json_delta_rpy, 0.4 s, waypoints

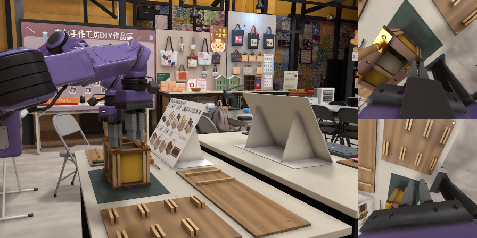R 404 -325 209, 0 0 -100, -92 -39 0, 15. L 401 -139 153, 0 0 -100, -88 -48 0, 8. Base. Camera 143 -1082 363, 46 88 -14, 89 -46 0

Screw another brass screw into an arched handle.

{"right": {"position": {"x": 0.3, "y": -0.1, "z": 0.0}}, "left": {"position": {"x": 0.1, "y": -0.2, "z": 5.9}, "grip": 0.00}}
